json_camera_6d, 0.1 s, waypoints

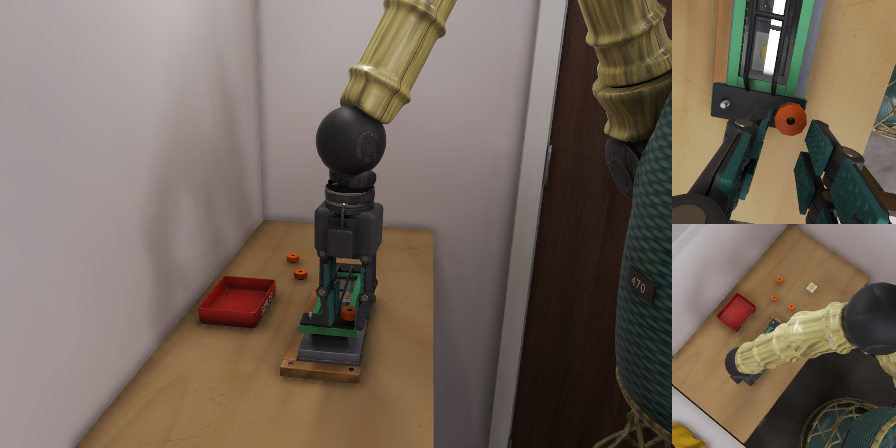R 15 115 800, -2 94 33, 97 10 -24, 32. Camera 1364, 1 -94 -34
{"arm": {"position": [0.015, 0.115, 0.800], "rotation": [0.256, -0.318, 0.913, 0.967, 0.099, -0.237], "gripper": 0.032}}

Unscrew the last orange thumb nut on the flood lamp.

{"arm": {"position": [0.008, 0.113, 0.802], "rotation": [0.557, -0.270, 0.786, 0.830, 0.199, -0.520], "gripper": 0.032}}
